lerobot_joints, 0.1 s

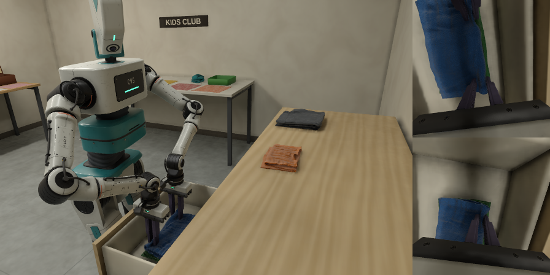R joints 31 47 -78 108 45 -73 -19, 293 -207 670, -5 1 -100, -99 13 5, 14. L joints 59 2 -112 80 -116 66 -8, 316 -33 669, -4 1 -100, -99 13 5, 28. Torso joints 401. Base. Camera 782 -989 1436, -29 88 -36, 95 30 -3
{"right_j1.pos": 31.3, "right_j2.pos": 47.3, "right_j3.pos": -78.3, "right_j4.pos": 107.6, "right_j5.pos": 44.6, "right_j6.pos": -72.7, "right_j7.pos": -19.1, "right_grip.pos": 11, "left_j1.pos": 59.4, "left_j2.pos": 2.1, "left_j3.pos": -111.7, "left_j4.pos": 80.3, "left_j5.pos": -116.4, "left_j6.pos": 65.8, "left_j7.pos": -7.8, "left_grip.pos": 22, "t1.pos": 401.2, "forward.pos": 0.0, "left.pos": 0.0, "turn_left.pos": 0.0}

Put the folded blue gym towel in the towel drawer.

{"right_j1.pos": 31.5, "right_j2.pos": 47.3, "right_j3.pos": -78.2, "right_j4.pos": 107.6, "right_j5.pos": 45.7, "right_j6.pos": -73.2, "right_j7.pos": -19.5, "right_grip.pos": 35, "left_j1.pos": 59.4, "left_j2.pos": 2.2, "left_j3.pos": -111.4, "left_j4.pos": 80.3, "left_j5.pos": -115.5, "left_j6.pos": 66.1, "left_j7.pos": -8.3, "left_grip.pos": 36, "t1.pos": 401.2, "forward.pos": 0.0, "left.pos": -0.1, "turn_left.pos": 0.0}
